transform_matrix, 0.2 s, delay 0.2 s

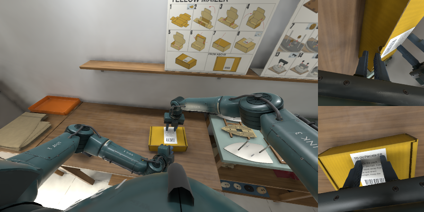R 518 -8 85, -3 10 -99, 13 -99 -10, 40. L 391 -17 64, 72 -34 -61, 67 9 74, 14. Base. Head 8 42. Camera 112 12 640, 74 10 -67, 14 -99 0
right matrix: 0.991 0.133 -0.028 0.518 0.135 -0.986 0.100 -0.008 -0.015 -0.103 -0.995 0.085; gripper: 0.040
left matrix: 0.199 0.666 0.719 0.391 0.936 0.088 -0.340 -0.017 -0.290 0.741 -0.606 0.064; gripper: 0.014
base: 0.000 0.000 0.000
head: 0.138 0.734

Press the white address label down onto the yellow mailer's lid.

right matrix: 0.984 0.125 -0.124 0.482 0.136 -0.987 0.089 -0.012 -0.111 -0.104 -0.988 0.081
left matrix: 0.198 0.665 0.720 0.393 0.937 0.088 -0.338 -0.016 -0.288 0.742 -0.606 0.064
